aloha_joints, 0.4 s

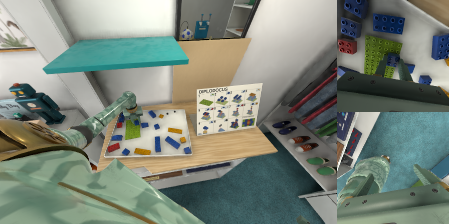R joints -15 -2 19 118 141 123 119, 246 -330 -5, 0 0 -100, 0 -100 0, 110. L joints 16 42 -7 79 77 -108 76, 410 476 35, 1 0 -100, 69 -72 1, 30. Torso joints 410. Base. Head 31 47. Camera 110 40 647, 59 35 -73, 51 -86 0
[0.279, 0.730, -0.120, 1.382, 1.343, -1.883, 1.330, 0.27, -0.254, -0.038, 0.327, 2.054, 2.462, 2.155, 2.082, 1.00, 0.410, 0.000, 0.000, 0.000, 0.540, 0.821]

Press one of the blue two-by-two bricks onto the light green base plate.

[0.270, 0.738, -0.118, 1.398, 1.352, -1.887, 1.331, 0.41, -0.255, -0.038, 0.326, 2.057, 2.461, 2.157, 2.081, 1.00, 0.409, 0.000, 0.000, 0.000, 0.538, 0.821]
